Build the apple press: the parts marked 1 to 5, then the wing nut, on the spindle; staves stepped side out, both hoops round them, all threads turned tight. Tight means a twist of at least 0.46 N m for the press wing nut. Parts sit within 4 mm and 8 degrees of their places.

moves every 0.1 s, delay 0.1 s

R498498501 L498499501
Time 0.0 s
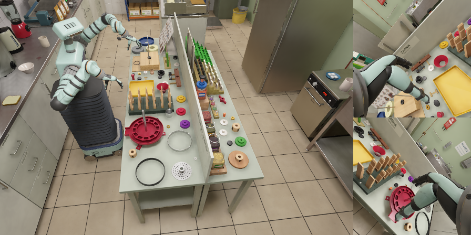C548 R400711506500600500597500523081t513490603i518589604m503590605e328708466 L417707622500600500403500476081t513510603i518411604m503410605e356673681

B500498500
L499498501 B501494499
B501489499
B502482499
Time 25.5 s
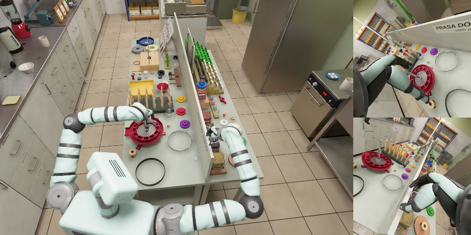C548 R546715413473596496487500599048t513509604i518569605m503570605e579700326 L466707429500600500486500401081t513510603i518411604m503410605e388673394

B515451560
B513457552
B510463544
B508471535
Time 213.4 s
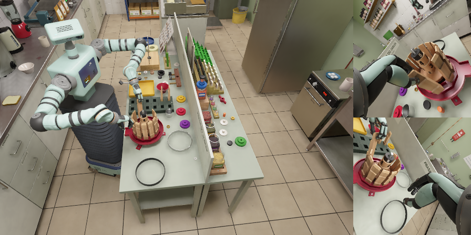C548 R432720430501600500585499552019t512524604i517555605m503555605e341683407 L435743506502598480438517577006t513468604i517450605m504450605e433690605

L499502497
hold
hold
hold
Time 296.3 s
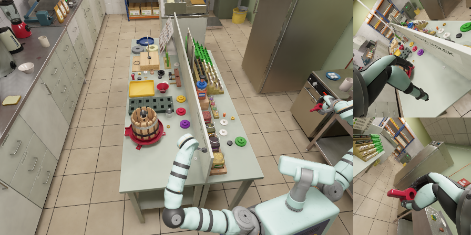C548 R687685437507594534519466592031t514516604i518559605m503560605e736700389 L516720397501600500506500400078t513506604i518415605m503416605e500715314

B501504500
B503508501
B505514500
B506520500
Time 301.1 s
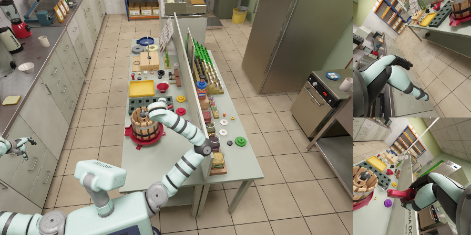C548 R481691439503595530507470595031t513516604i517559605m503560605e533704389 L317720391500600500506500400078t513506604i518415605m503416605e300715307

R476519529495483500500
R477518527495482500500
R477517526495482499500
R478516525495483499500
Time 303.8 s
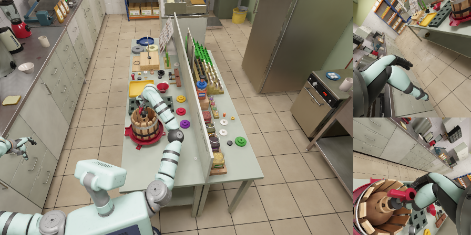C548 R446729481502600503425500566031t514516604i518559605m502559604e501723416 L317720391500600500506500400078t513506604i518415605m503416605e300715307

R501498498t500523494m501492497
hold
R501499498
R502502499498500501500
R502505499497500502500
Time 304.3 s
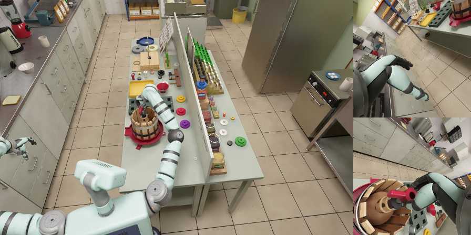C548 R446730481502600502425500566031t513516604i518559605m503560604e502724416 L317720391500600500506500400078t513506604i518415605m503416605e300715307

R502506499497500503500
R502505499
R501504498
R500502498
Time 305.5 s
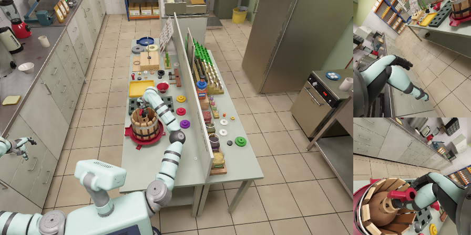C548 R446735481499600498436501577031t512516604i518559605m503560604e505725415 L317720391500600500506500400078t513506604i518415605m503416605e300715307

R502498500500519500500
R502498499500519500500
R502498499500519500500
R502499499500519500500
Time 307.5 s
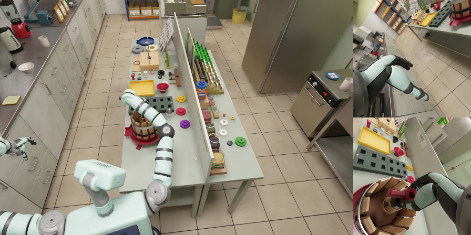C548 R446735482498600501558501582031t514516604i518559605m503560604e489712415 L316720391500600500506500400078t513506604i518415605m503416605e300715307

Rt500506499i500497499m500498499
Rt500499500i500501500m500501500
Rt500499500i500501500m500501500
Rt500499500i500502500m500502500
Rt500498500i500502500m500502500
Rt499496500i500507500m500505500
Ri500506500m500504501
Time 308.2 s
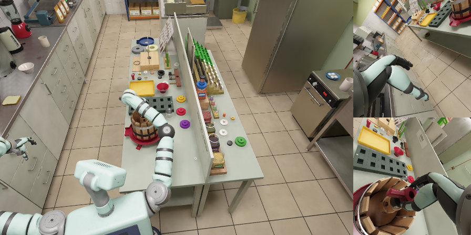C548 R447735482498600500558501582037t514513604i518562605m503562604e489712415 L317720391500600500506500400078t513506604i518415605m503416605e300715307

Rt499499500i500504500
R501499499m500502501
Rt499501500
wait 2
R501489498
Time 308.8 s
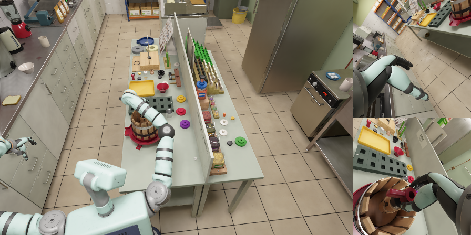C548 R447735482498600500558501582043t513511605i518567605m503567605e489712415 L317720391500600500506500400078t513506604i518415605m503416605e300715307

R500481497501499500500
R497484492502496498500
R494490487504492497500
R494496487504492498500
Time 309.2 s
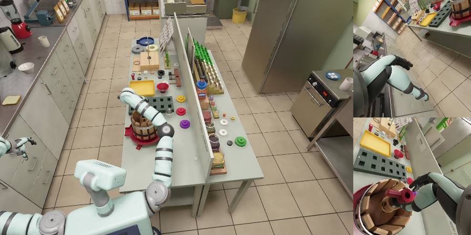C548 R445729479501600504552497585043t513511605i518567605m503567605e490710414 L317720391500600500506500400078t513506604i518415605m503416605e300715307

R497498490502494498500
R499499494501497499500
hold
hold
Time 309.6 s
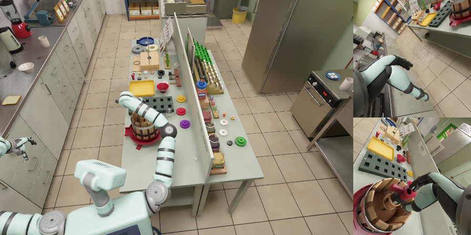C548 R444729477502600506547494588043t513511605i518567605m503567605e492710414 L317720391500600500506500400078t513506604i518415605m503416605e300715307

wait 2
Rt500501500
Rt513505501i500509500m500504501
Rt535524494i501525496m500517502
Rt545543481i503540487m500536498
Rt533557467i504544477m501551485
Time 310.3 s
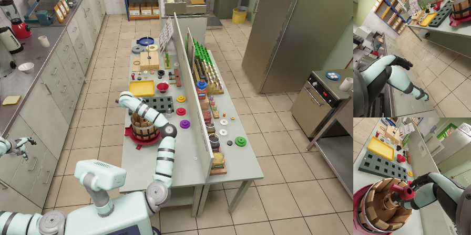C548 R444729477502600506548494588045t535522604i519582604m503576607e492710414 L317720391500600500506500400078t513506604i518415605m503416605e300715307

Rt506557461i503527483
Rt488541471
Rt487520486i500504496m500509493
Rt493503501i497495505m500499500
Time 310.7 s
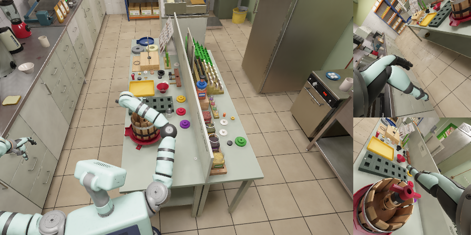C548 R444729477502600506548494588023t554584563i522616586m504622592e492710414 L317720391500600500506500400078t513506604i518415605m503416605e300715307

Rt496488509i492469519m499465514
Rt490476512i493440523m500426501
Rt480466507i496432513m501421472
Rt474463497i499451502m502447461
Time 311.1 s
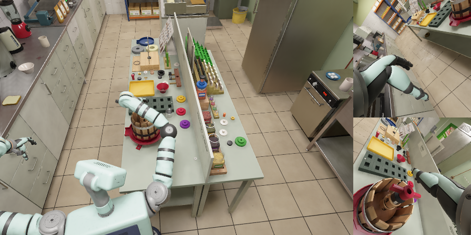C548 R444729477502600506548494588000t544572573i515579607m503571603e492710414 L317720391500600500506500400078t513506604i518415605m503416605e300715307

Rt479472496i500477497m501481471
Rt486482497
Rt493493498i500498500m501499495
R501498498500499500500t496496497i500496499m501500496
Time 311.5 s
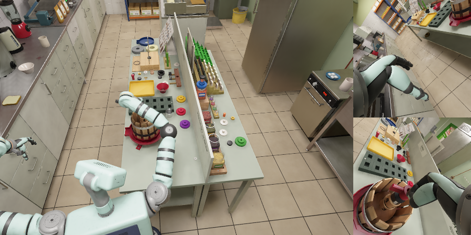C548 R444729477502600506548494588000t520539570i514544605m505536567e492710414 L317720391500600500506500400078t513506604i518415605m503416605e300715307

R499498497501497499500m500500496
R498498495503494498500m500500498
R497499492504491498500
R496500490505488498500
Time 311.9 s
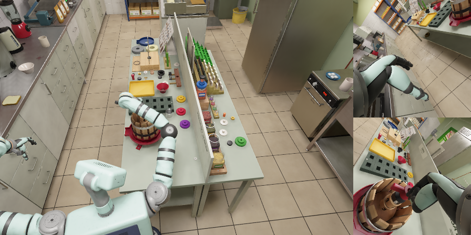C548 R443729476503600509541490591000t517537567i514540604m505536563e495711414 L317720391500600500506500400078t513506604i518415605m503416605e300715307

R495503490505489497500
R494507492505491498500
R495511496503494499500
R497514501
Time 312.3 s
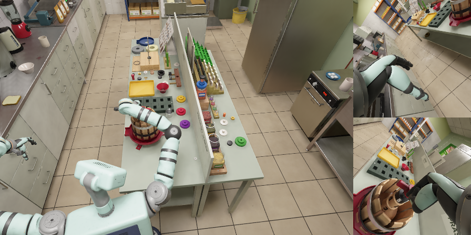C548 R440732472505598517527482595000t517537567i514540604m505536563e499714414 L317720391500600500506500400078t513506604i518415605m503416605e300715307

R495509508
R492502515
R496499527
R503499535
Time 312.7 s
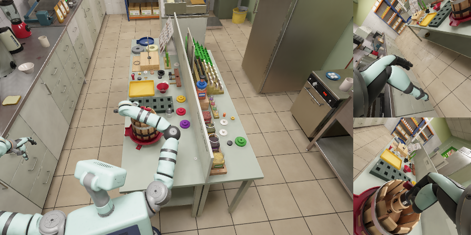C548 R437735478505598517526482595000t517537567i515539604m505536563e493717416 L317720391500600500506500400078t513506604i518415605m503416605e300715307

R517500534i500499500
R531500526
R540499510
R542499494i499503501
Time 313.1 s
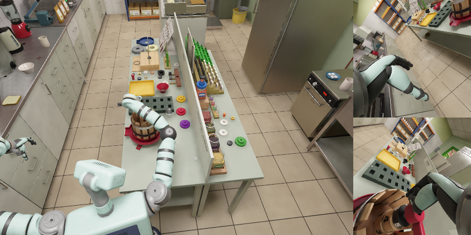C548 R445736491505598517526483595000t517537567i515537604m505536563e496719416 L316720391501600500506500400078t513506604i518415605m503416605e300715307

R535498478
R524499466i499504501
R506499460
R490499461
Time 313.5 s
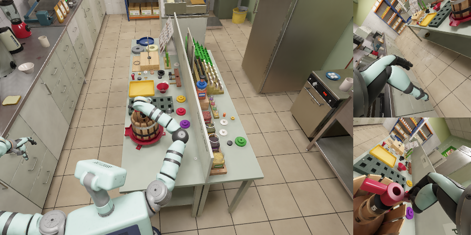C548 R458736481504598518526481595000t517537567i514541605m505536563e512719411 L317720391500600500506500400078t513506604i518415605m503416605e300715307

R474499470i500503501
R463499482
R460500499
R464499515i500501500
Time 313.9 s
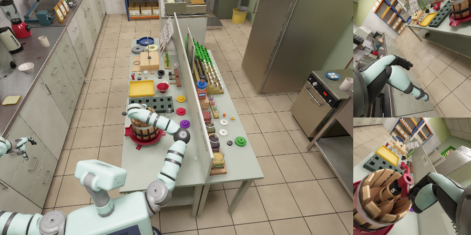C548 R446736471505598518526482595000t517537567i514542605m505536563e504716413 L317720391500600500506500400078t513506604i518415605m503416605e300715307

R475499528
R490500536i500499500
R509500537i499502501
R524499532
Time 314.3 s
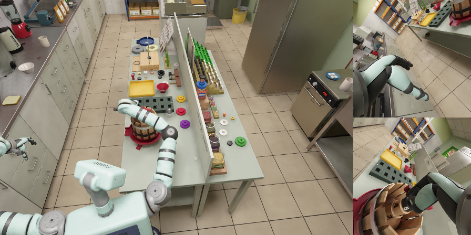C548 R437736481505599516526483595000t517537567i515539604m505536563e492718416 L316720391500600500506500400078t513506604i518415605m503416605e300715307

R536500519
R542500505
R539499487
R531499472i499503501e539498487
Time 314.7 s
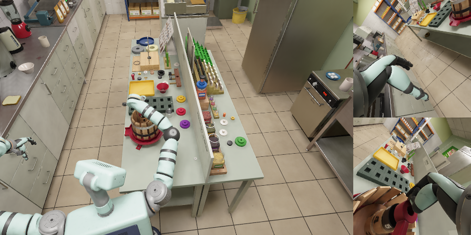C548 R452737490505598517526482595000t517537567i515540604m505536563e503721415 L317720391501600500506500400078t513506604i518415605m503416605e300715307

R516499463e531495487
R500499459e517492491
R483499464
R469499474i500498499
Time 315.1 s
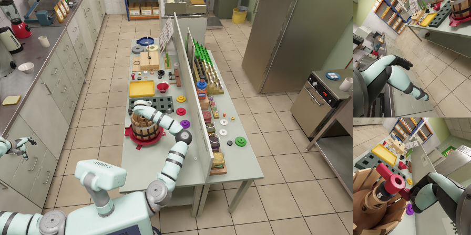C548 R456737475504598518526481595000t517537567i514544606m505536563e512717411 L317720391500600500506500400078t513506604i518415605m503416605e300715307

R462499490
R460499506
R468499522i500498500
R480499533
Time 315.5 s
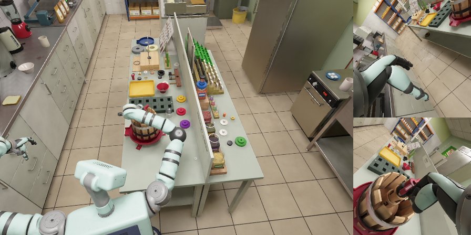C548 R440737473505598517526482595000t517537567i514541605m505536563e498717415 L317720391500600500506500400078t513506604i518415605m503416605e300715307

R498500537i500498500
R515500536i500498499
R531500526i500501500
R540500514i500501500
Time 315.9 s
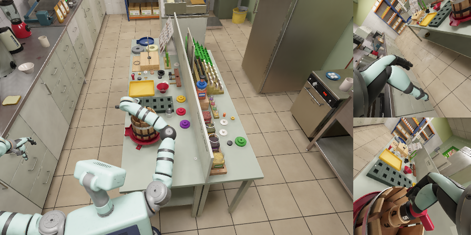C548 R440738489505599516526483595000t517537568i515537603m505536563e493720417 L316720391500600500506500400078t513506604i518415605m503416605e300715307

R542499496i499505502
R537499480
R525499468t501501500
R511499460
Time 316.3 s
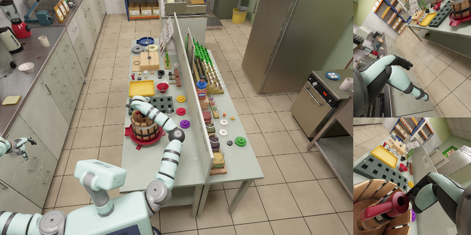C548 R456738486504598518526482595000t517537568i514541605m505536563e509720413 L317720391500600500506500400078t513506604i518415605m503416605e300715307

R492499461
R476499467
R465499480i500498499
R460499495
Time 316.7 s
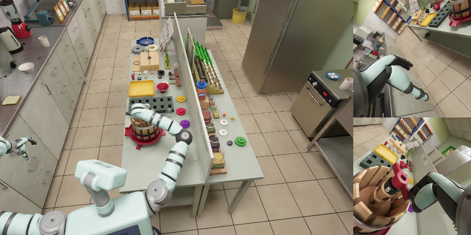C548 R452738471504598518526481595000t518537568i514543605m505536563e509717412 L317720391500600500506500400078t513506604i518415605m503416605e300715307

R463500513i500498499
R472500527
R488500535i499500500
R505499538i500501500
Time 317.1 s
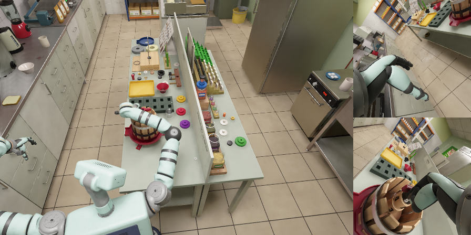C548 R437738479505598517526483595000t518537568i515538604m505536563e493719417 L316720391500600500506500400078t513506604i518415605m503416605e300715307

R523499532
R535500522
R542500506i499505502
R541499492
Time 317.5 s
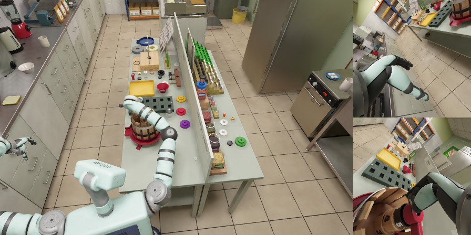C548 R446739491505598517526483595000t518537567i515537603m505536563e498721416 L316720391501600500506500400078t513506604i518415605m503416605e300715307

R531499484t499500500e530497491
R518499484t499500500
R508499489
hold
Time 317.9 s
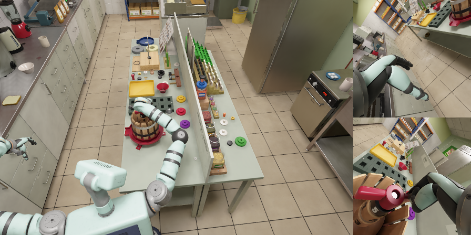C548 R457739486505598518526482595000t518537567i514542605m505536563e508720413 L317720391500600500506500400078t513506604i518415605m503416605e300715307

R501498498
Ri500499500
hold
hold
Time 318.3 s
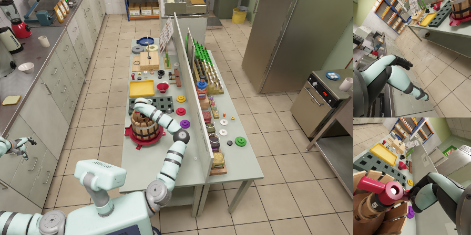C548 R458739485505598517526482595000t517537567i514542605m505536563e509720413 L317720391500600500506500400078t513506604i518415605m503416605e300715307

R501498484i500499499
R500497470i500498499
R492497467i500498499
R482497470i500498499
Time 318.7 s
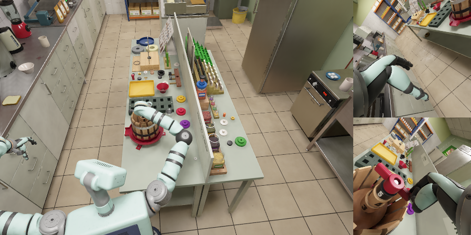C548 R457739476505598518526482595000t517537567i514542605m505536563e513719410 L317720391500600500506500400078t513506604i518415605m503416605e300715307

R473499479i500497499
R467499490
R466499502i500497499
R469499513i500497499
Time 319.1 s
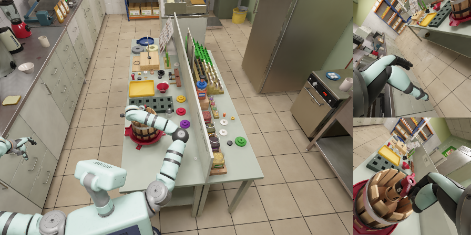C548 R444739471505598517526482595000t517537567i514541604m505536563e504717413 L317720391500600500506500400078t513506604i518415605m503416605e300715307

R477500523i500497499
R487499530
R500499532i500498500
R511500531
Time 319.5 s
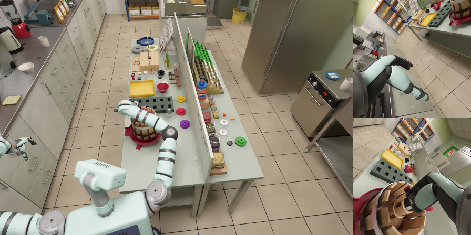C548 R437739483505599516526483595000t517537567i515537603m505536563e492719417 L316720391500600500506500400078t513506604i518415605m503416605e300715307

R516500523
R515499514
R510498506i499503501
Ri499504501
